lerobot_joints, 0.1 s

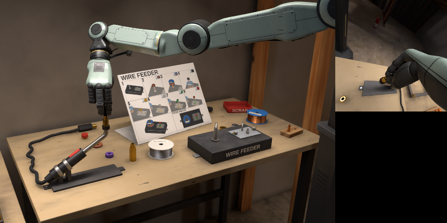R joints -53 68 26 35 -108 -108, 398 593 238, 0 0 -100, -98 21 0, 0, tips 20 46 149, 31 62 150, 7 64 149, -13 52 68. Torso joints 684. Base. Camera -801 703 675, 91 -24 -35, -25 -97 2
{"j1.pos": -53.0, "j2.pos": 68.1, "j3.pos": 25.5, "j4.pos": 34.9, "j5.pos": -107.6, "j6.pos": -108.5, "grip.pos": 0, "thumb_x.pos": 19.9, "thumb_y.pos": 45.6, "thumb_z.pos": 148.5, "index_x.pos": 30.9, "index_y.pos": 61.7, "index_z.pos": 149.9, "middle_x.pos": 7.4, "middle_y.pos": 63.6, "middle_z.pos": 149.0, "ring_x.pos": -13.4, "ring_y.pos": 51.6, "ring_z.pos": 67.7, "t1.pos": 684.1, "forward.pos": 0.0, "left.pos": 0.0, "turn_left.pos": 0.0}

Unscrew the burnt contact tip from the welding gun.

{"j1.pos": -53.3, "j2.pos": 69.9, "j3.pos": 21.7, "j4.pos": 34.2, "j5.pos": -106.6, "j6.pos": -110.8, "grip.pos": 0, "thumb_x.pos": 20.9, "thumb_y.pos": 58.4, "thumb_z.pos": 143.9, "index_x.pos": 29.3, "index_y.pos": 56.2, "index_z.pos": 147.8, "middle_x.pos": 7.2, "middle_y.pos": 60.1, "middle_z.pos": 147.4, "ring_x.pos": -13.4, "ring_y.pos": 50.8, "ring_z.pos": 68.2, "t1.pos": 683.9, "forward.pos": 0.0, "left.pos": 0.0, "turn_left.pos": 0.0}
